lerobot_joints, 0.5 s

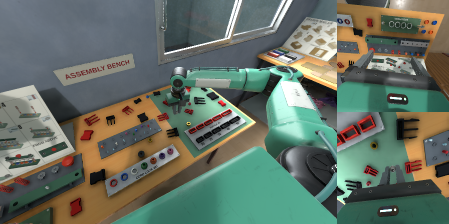R joints 80 55 -89 111 83 -86 61, 537 -274 58, -1 0 -100, 10 100 0, 17. L joints 101 82 -74 127 -71 111 -132, 386 401 286, -1 0 -100, 0 100 0, 110. Torso joints 559. Base. Camera 126 -33 570, 61 -28 -74, -42 -91 0
{"right_j1.pos": 80.5, "right_j2.pos": 55.2, "right_j3.pos": -89.0, "right_j4.pos": 110.7, "right_j5.pos": 82.6, "right_j6.pos": -85.7, "right_j7.pos": 61.3, "right_grip.pos": 16, "left_j1.pos": 101.1, "left_j2.pos": 82.3, "left_j3.pos": -73.5, "left_j4.pos": 126.8, "left_j5.pos": -71.2, "left_j6.pos": 110.8, "left_j7.pos": -131.9, "left_grip.pos": 100, "t1.pos": 559.4, "forward.pos": 0.0, "left.pos": 0.0, "turn_left.pos": 0.0}

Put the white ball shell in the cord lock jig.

{"right_j1.pos": 81.2, "right_j2.pos": 50.4, "right_j3.pos": -90.4, "right_j4.pos": 117.9, "right_j5.pos": 82.0, "right_j6.pos": -86.6, "right_j7.pos": 52.2, "right_grip.pos": 14, "left_j1.pos": 101.1, "left_j2.pos": 82.3, "left_j3.pos": -73.6, "left_j4.pos": 126.8, "left_j5.pos": -71.2, "left_j6.pos": 110.8, "left_j7.pos": -131.9, "left_grip.pos": 100, "t1.pos": 559.6, "forward.pos": 0.0, "left.pos": -0.1, "turn_left.pos": 0.0}
